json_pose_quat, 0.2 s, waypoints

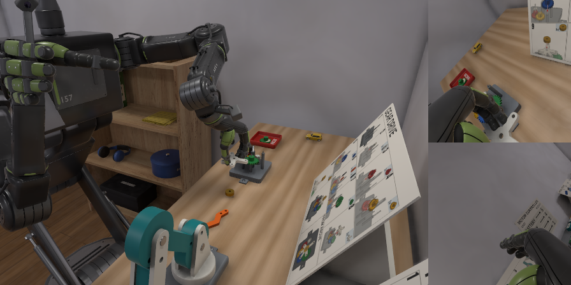R 538 -249 428, 95 32 -2, 32 -92 23, 96, tips 15 -12 123, 21 106 124, 4 106 125, -13 107 122, -28 104 102. L 521 146 114, 2 0 -100, -22 -98 0, 29, tips 15 -24 124, 24 -69 125, 6 -68 126, -10 -43 56, -22 -42 51. Base. Camera 878 -458 491, -52 74 -43, 82 57 -1
{"right": {"position": [0.538, -0.249, 0.428], "rotation": [0.032, -0.687, -0.197, -0.699], "gripper": 0.096, "thumb": [0.015, -0.012, 0.123], "index": [0.021, 0.106, 0.124], "middle": [0.004, 0.106, 0.125], "ring": [-0.013, 0.107, 0.122], "little": [-0.028, 0.104, 0.102]}, "left": {"position": [0.521, 0.146, 0.114], "rotation": [0.000, -0.994, 0.109, -0.010], "gripper": 0.029, "thumb": [0.015, -0.024, 0.124], "index": [0.024, -0.069, 0.125], "middle": [0.006, -0.068, 0.126], "ring": [-0.010, -0.043, 0.056], "little": [-0.022, -0.042, 0.051]}, "base": [0.000, 0.000, 0.000]}

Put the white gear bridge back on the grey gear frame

{"left": {"position": [0.516, 0.191, 0.128], "rotation": [0.001, -0.994, 0.111, -0.009], "gripper": 0.015, "thumb": [0.016, -0.034, 0.122], "index": [0.023, -0.064, 0.125], "middle": [0.006, -0.063, 0.123]}}
